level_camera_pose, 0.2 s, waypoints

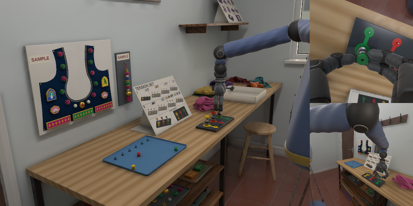R 392 514 1672, 0 100 0, -35 0 -94, 27, tips 0 -25 158, 15 23 160, -15 24 160. Camera 581, -1 26 96, 100 4 0
R598629668500600500465500406027t500500500i500500500m500500500

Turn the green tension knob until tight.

R598629668500600500505500400026
